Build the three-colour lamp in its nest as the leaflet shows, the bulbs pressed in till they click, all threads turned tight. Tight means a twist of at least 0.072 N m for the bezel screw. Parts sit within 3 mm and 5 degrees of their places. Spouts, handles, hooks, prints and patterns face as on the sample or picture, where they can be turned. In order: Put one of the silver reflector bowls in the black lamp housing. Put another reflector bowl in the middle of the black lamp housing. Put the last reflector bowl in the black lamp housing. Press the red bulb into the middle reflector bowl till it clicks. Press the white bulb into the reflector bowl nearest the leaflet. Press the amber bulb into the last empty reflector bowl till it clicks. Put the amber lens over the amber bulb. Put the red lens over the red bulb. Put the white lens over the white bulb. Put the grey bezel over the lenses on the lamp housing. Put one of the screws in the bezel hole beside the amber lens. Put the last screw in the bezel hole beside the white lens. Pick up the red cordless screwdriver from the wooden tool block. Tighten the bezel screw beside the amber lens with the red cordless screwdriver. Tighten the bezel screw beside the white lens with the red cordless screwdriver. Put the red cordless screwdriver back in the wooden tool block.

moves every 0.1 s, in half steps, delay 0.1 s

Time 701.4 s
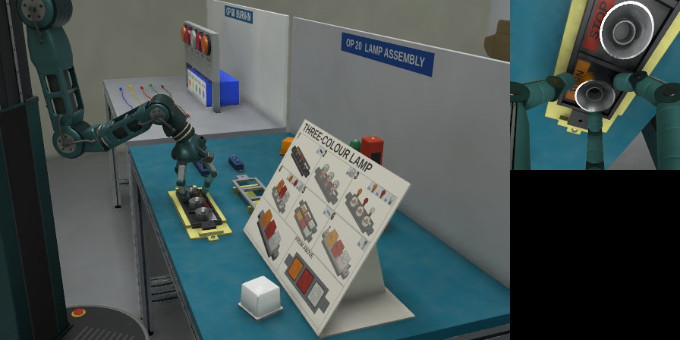C521 R457644596501600500402501482050t500466652i528516652m472516652e378610602

R500488500
R500476500i501501500m499501500
R500464500i502501500
R499454504501500498500t500499500m498501500
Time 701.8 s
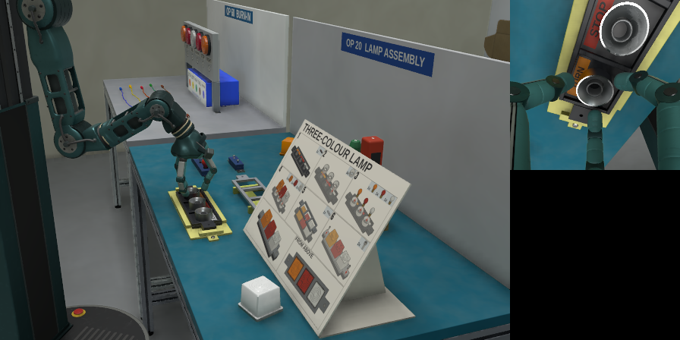C521 R457638596501600500402501482051t500466652i529517652m471517652e380609602

R496452524504492491500
R491454549508482481500
R487462576512476475500t500499501
R486472596513472470500
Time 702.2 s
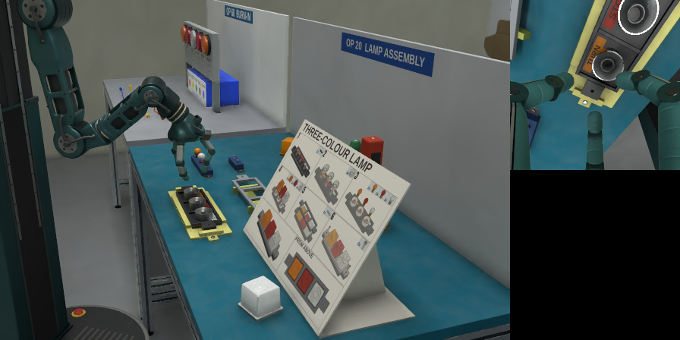C521 R456629606513599506405514471053t500465652i530517652m470517652e376610603

R486482606514472468500
R488488608517472468500
R489494606517470468500
R490500604516472470500
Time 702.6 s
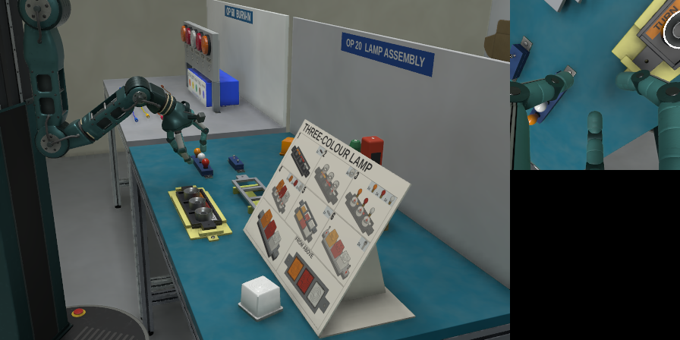C521 R454626630533592522420539455054t500464653i530517652m470518652e362610603

R493508589513476473500
R498514568512482479500
R506518541508490488500
R509520518
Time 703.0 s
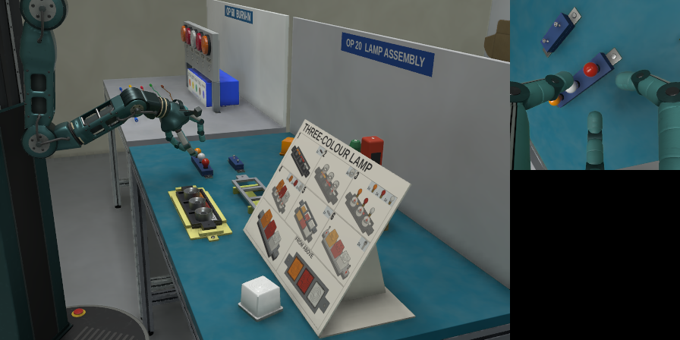C521 R453628646543584533434554448054t500464653i530517652m470518652e357609600

R508514506
hold
hold
hold
Rt500506500i496498500m503498501
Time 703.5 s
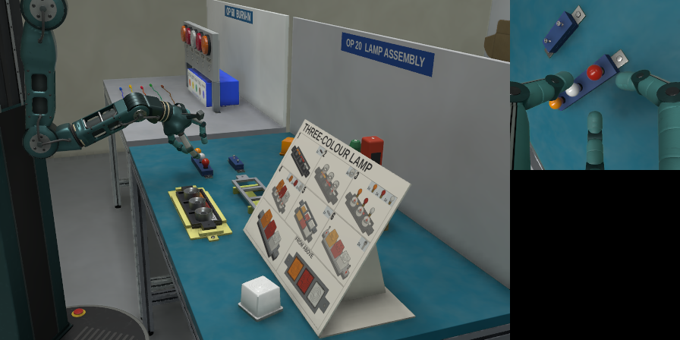C521 R455630646543584534434555448054t500464653i530517652m470518652e357609600

hold
Ri496498500m504498500
Rt500505500i496498500m505497500
Rt500504499i496498499m505497499
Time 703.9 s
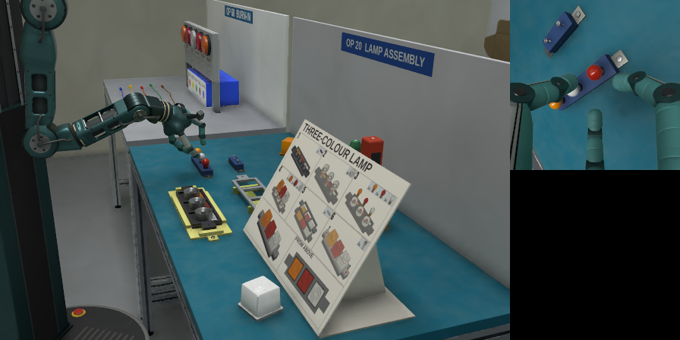C521 R455630646543584534434555448043t500471653i526515652m473515652e357609600

Rt500513495i485491494m516491494
Rt500501500i499500500m501499500
Rt500508498i491495497m509495497
Rt500494503i506503503m494503503
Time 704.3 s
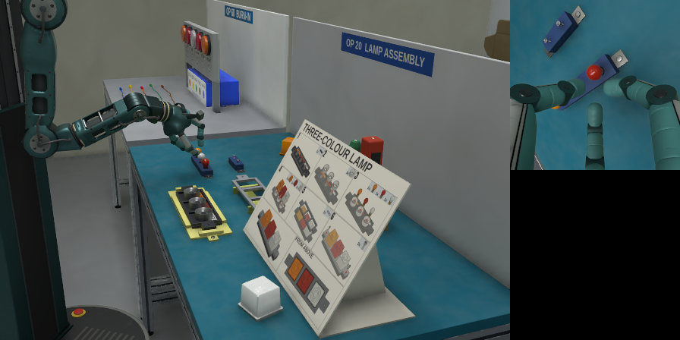C521 R455630646543584534434555448025t500479651i518510650m482510650e357609600

hold
hold
hold
hold
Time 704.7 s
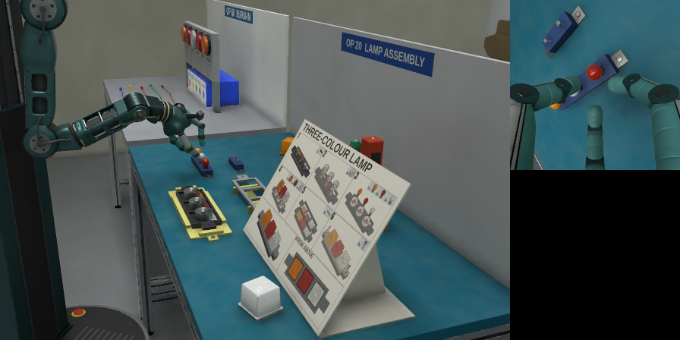C521 R455630646543584534434555448036t500473653i523513652m477513652e357609600

R512522511
R523544520498498499500
R524546521
R520538516500500500500
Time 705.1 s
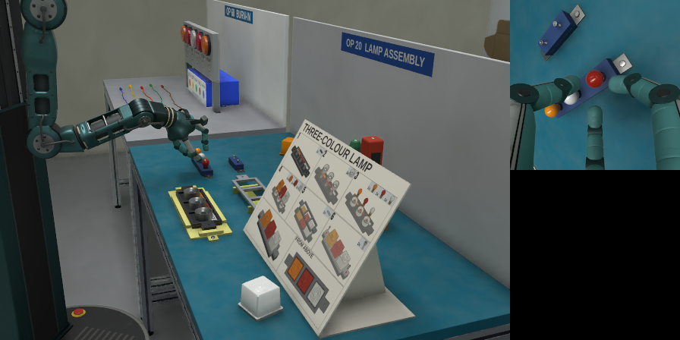C521 R459638650543584533434554448036t500473653i523513652m477513652e360610601

R514528512
R509520508
hold
hold
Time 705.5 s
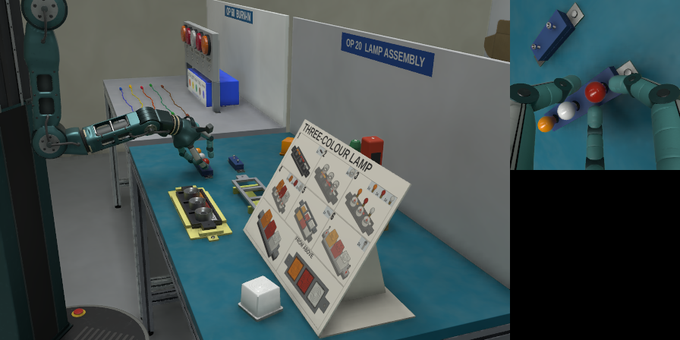C521 R460642652543584534434554448036t500473653i523513652m477513652e362610601

R501500498
hold
R500500500
Rt500504500i498499500m502499500
Rt500506500i496498500m504497500
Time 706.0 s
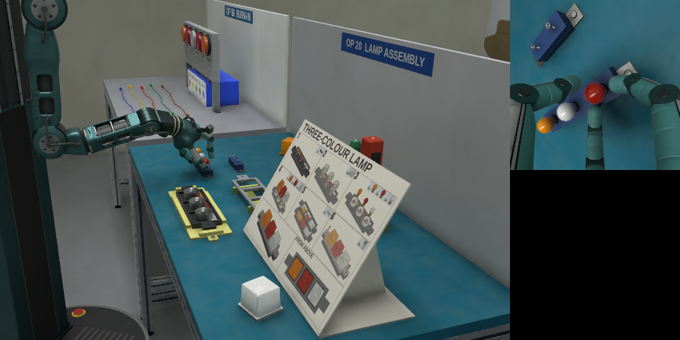C521 R461642651543584534434554448036t500474653i523513652m477513653e362610601

hold
Rt500506500i496498500m504497500
Ri496498500m505497500
Ri496498500
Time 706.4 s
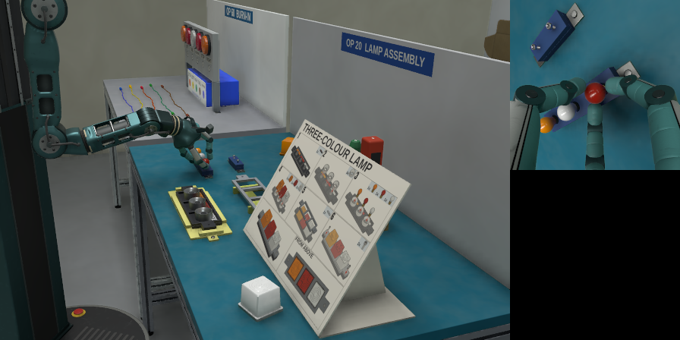C521 R461642651543584534434554448024t500481653i518511652m482510653e362610601

Rt500503498i497498498m504498498
Rt500507496i492496496m508496495
Rt500509495i490494494m510494494
R500492500t500509496i489494494m511494494
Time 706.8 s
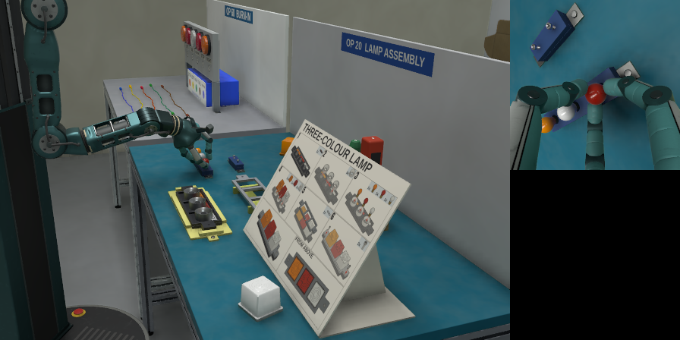C521 R461642651543584534434554448019t500483651i517510652m485509651e362610601

R500484500t500513494i483490491m516491491
R500472500t500516492i480489488m519489488
R499462494500502500500t500516492i480488488m520488488
R500458468500508500500
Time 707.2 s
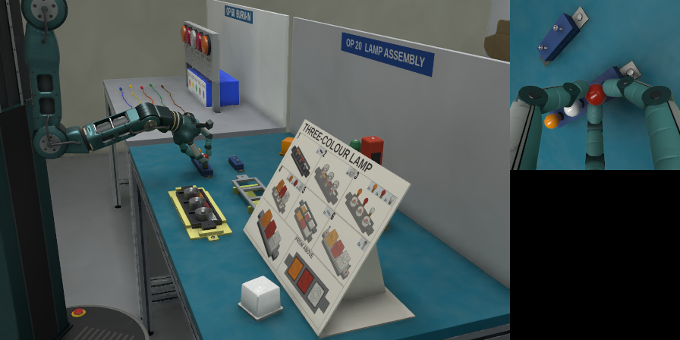C521 R460636651543584533434554448018t500484651i516509651m485509651e363610602

R502462436499516502500
R503470406499524502500
R503478384499528502500
R503484377499528502500
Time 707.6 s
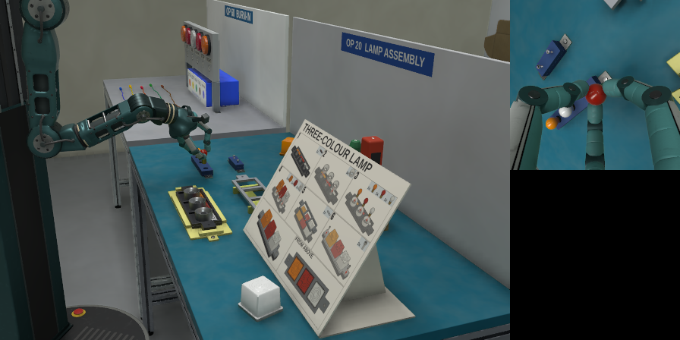C521 R461629628547584525425554461018t500484651i516509651m485508651e358609603

R502488376499528502500
R503492377499528502500t500515493i481489489m519489489
R504496375499528502500
R504500375498528503500
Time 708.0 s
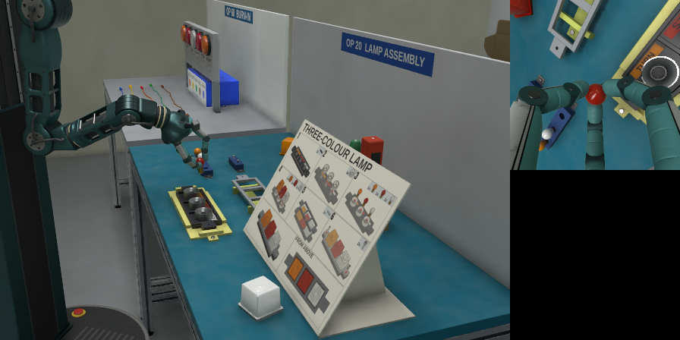C521 R462627605550585516419553476018t500484651i516509651m485508651e358609607

R503502377496528502500
R504508394497524501500t500514493i482490489m518490489
R503514420499520502500t500513493i483490490m517490490
R501520455499512502500
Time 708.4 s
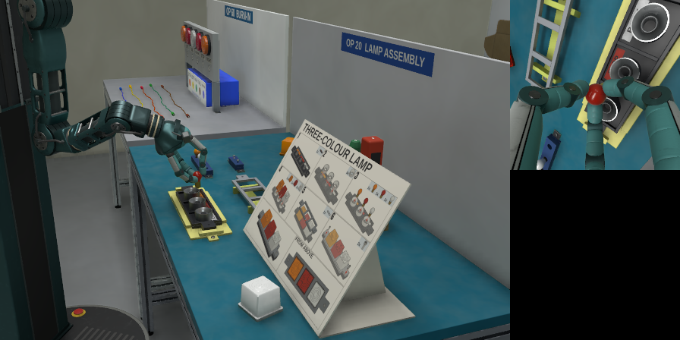C521 R462629582551586507415552490018t500484651i516509651m485508651e363610607

R500524486t500513494i483490491m516491491
R500516500m517491490
hold
hold
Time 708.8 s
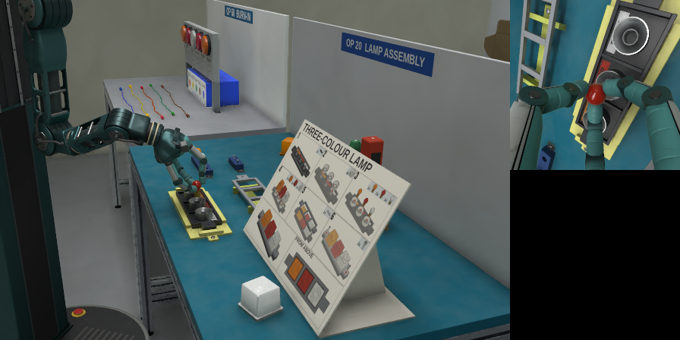C521 R462632580551586505415551491018t500484652i516509651m485509651e363610607

hold
R500510500498502503500t500521488i474485482m525486482
R502522501498502506500t500529481i465480471m534480471
R502524501498500506500i464479470m535480470
R500522500499500502500t500529481
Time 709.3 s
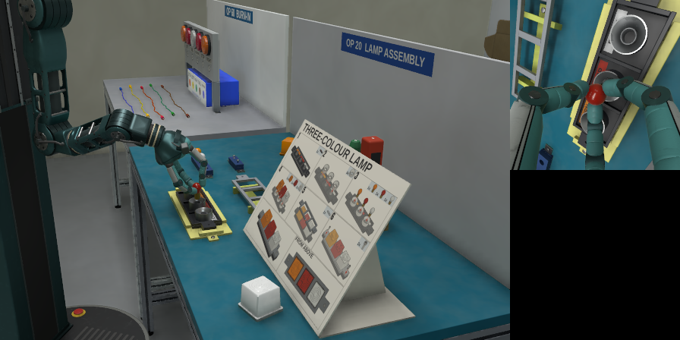C521 R462635580548587504413549492017t500484651i516509651m486508651e363610607

R500522500
R498524499
R500524500
R500524500
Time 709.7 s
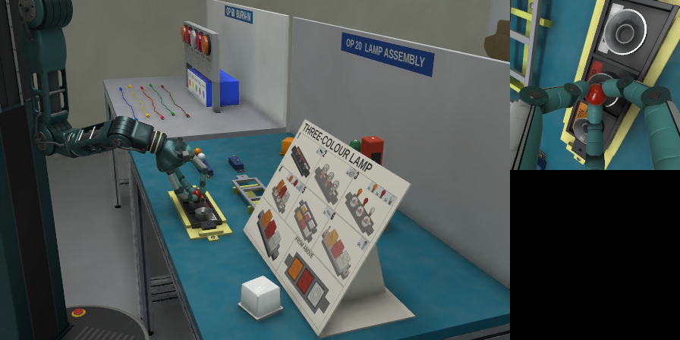C521 R462640580549587504413549491017t500484651i515509651m486508651e362610608

R499530502
R500536500
R500536500
R500532500
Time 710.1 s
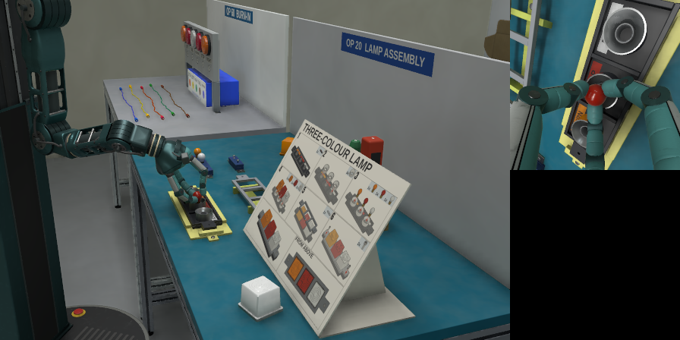C521 R462640580551586503414551491016t500484651i515509650m486508650e362610608

R500516500
R500500500
R500498500
hold
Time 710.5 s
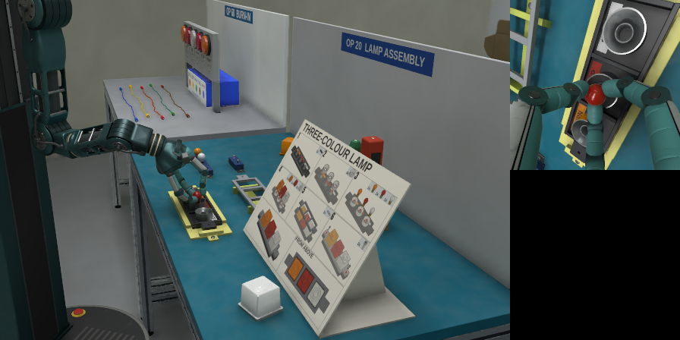C521 R462640580549587504413549491016t500484651i515509651m486508650e362610608

hold
hold
hold
Rt500521488i473485482m526485482
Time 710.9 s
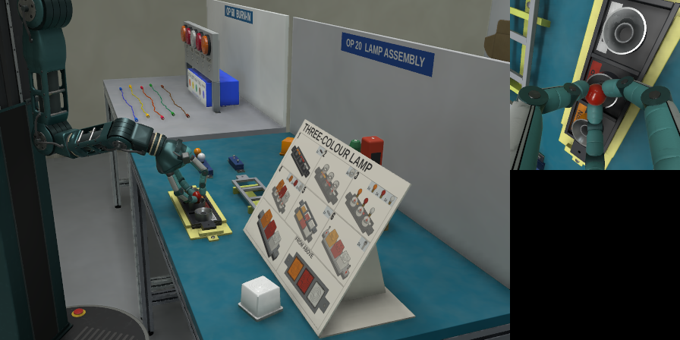C521 R462640580548587504413549491016t500484651i515509651m486508650e362610608

Rt500507497i491495496m509495496
Rt500499500i501500500m499500500
Rt500499500
Rt500498499i501501499m499501499
Rt500498499i501501499m499501499
Rt500494500i505503500m495503500
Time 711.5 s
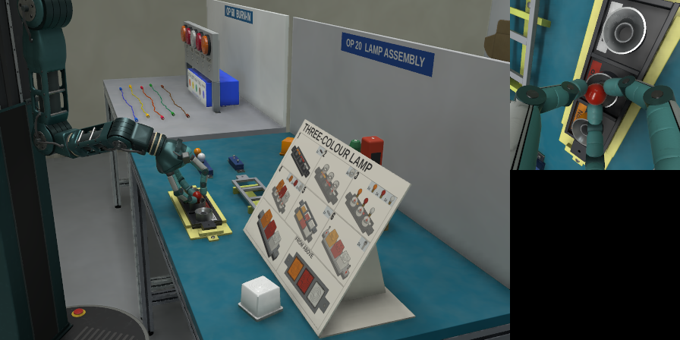C521 R462640580548587504413548491022t500481651i518510651m484509651e362610608

Rt500493501i506504501m493504501
hold
Rt500497501i505503502m495503502
R497500501i505503502m495503502
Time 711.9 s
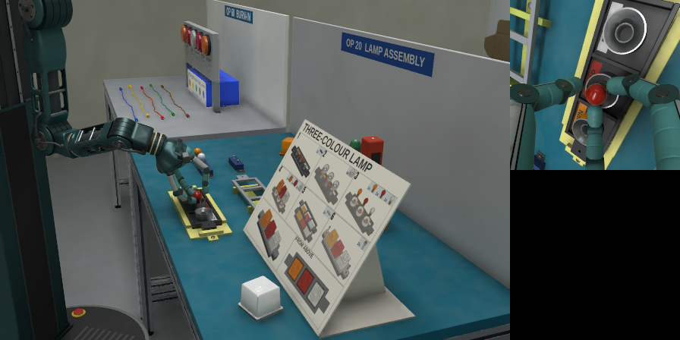C521 R462639580549587504413549491033t500475652i521512651m479512651e362610607

R494492501
R488484499i505503502m495503502
R482470498i501501501m499500501
R482462498497498501500i498499500m501499500
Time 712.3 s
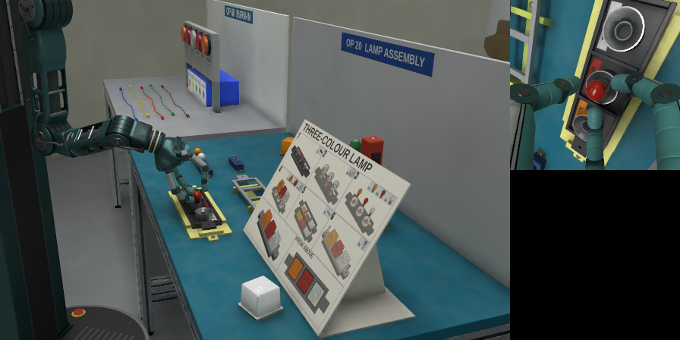C521 R460637580548587504413548491040t500474652i526515653m475515653e361610608

R493464493483492500500
R503472488467484499500
R512478486455478499500
R514482486449476497500
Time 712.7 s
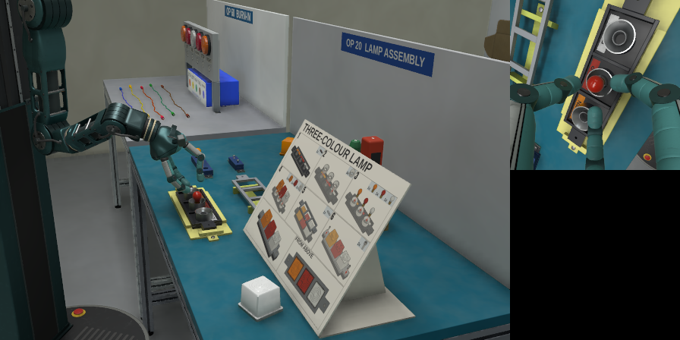C521 R459630578549587493414546476038t500474652i524514653m476514653e362610608

R516480487446476498500
R515478488446474498500
R518476491447474496500
R521474495447474496500
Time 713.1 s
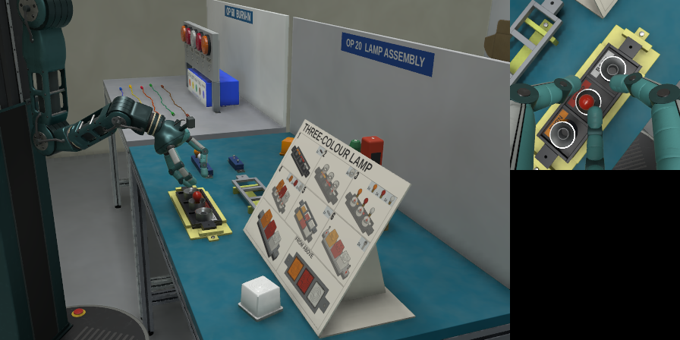C521 R463625574554578469423531444038t500474652i524514653m476514653e362610607

R523472498447472496500
R523470501447472496500
R523468506447474493500
R523464513447472493500
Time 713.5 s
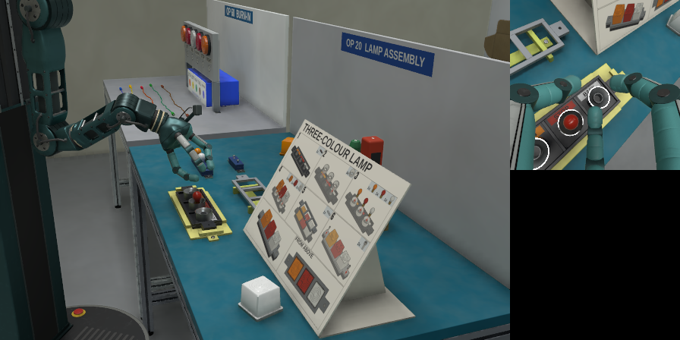C521 R468618573565560453437506422038t500474652i524514653m476514653e362610606

R522464517448472494500
R523462520448472494500
R524462526448472491500
R523462530448472491500
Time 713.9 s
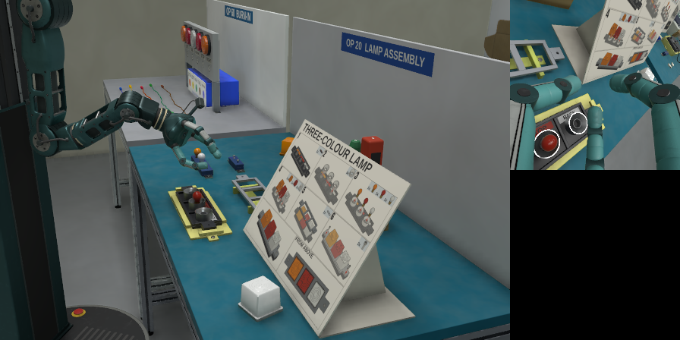C521 R474609577578536448454475414038t500474652i524514653m476514653e361610605

R520462535448472491500
R518462541448472491500
R516466547448472491500
R515466549448470491500
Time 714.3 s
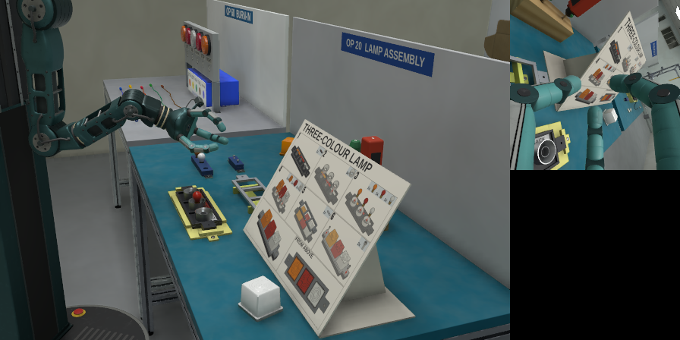C521 R478600586589511457469445422038t500474652i524514653m476514653e361610605

R512468554449470490500
R510470557449472490500
R508474560449472490500
R504476563449470490500
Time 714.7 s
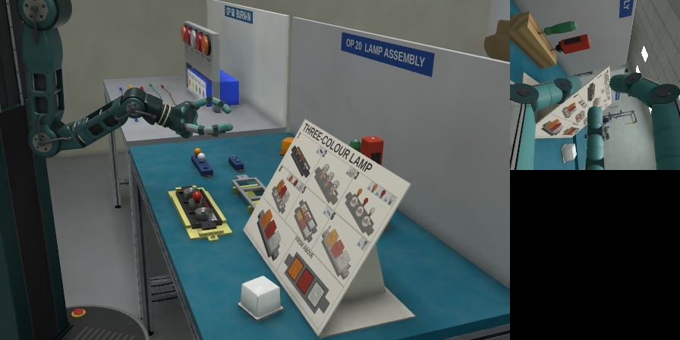C521 R481593598597491477479420444038t500474652i524514653m476514653e361610604

R500480565449470490500
R498484568448472487500
R494488570448472487500
R491492571450470488500
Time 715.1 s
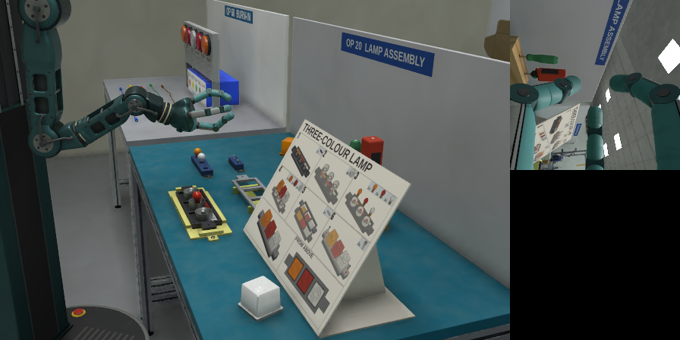C521 R481589614598479504480405474038t500474652i524514653m476514653e360610603

R488496569450470488500
R486500568448472487500
R481504567450472485500
R479508568450470485500
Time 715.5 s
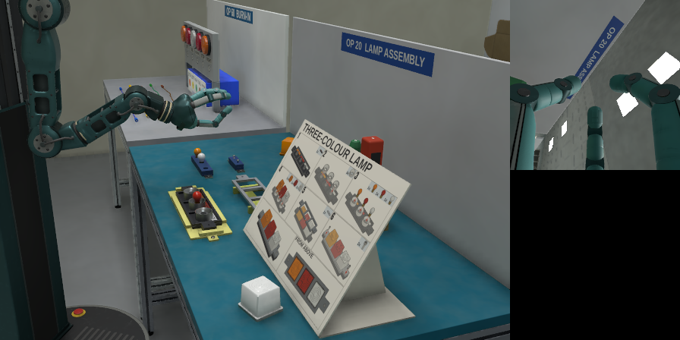C521 R478588630591477534473404506038t500474652i524514653m476514653e360610602

R475512565450470485500
R475514563450472485500
R473518559450472485500
R472522556451472484500
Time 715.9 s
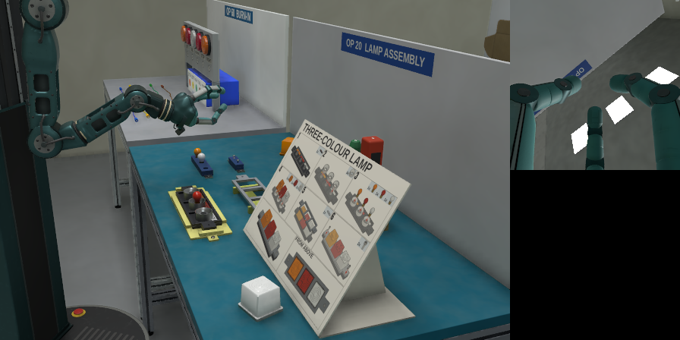C521 R472591645579486560459416534038t500474652i524514653m476514653e360610601

R470526552451472484500
R468530548449472483500
R467530543449472483500
R467532538451472484500
